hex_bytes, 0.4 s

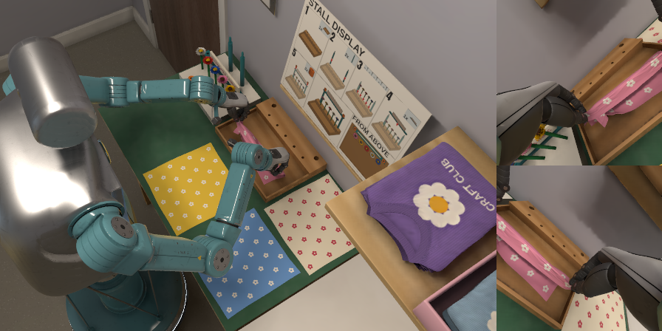R 99 1298 750, 1 100 1, 86 -1 51, 0, tips 13 43 124, 22 48 125, 4 43 123. L -18 1300 944, 0 100 0, -86 0 -51, 0, tips 17 -48 124, 22 -62 125, 4 -53 126. Base. Camera 1399, 1 86 51, 100 -2 0

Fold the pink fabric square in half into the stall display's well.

8067BA6367727FA7E7FFF8008008008008008008008008007F785662B8817FE7CDFEC800800800800800800800800800800800800
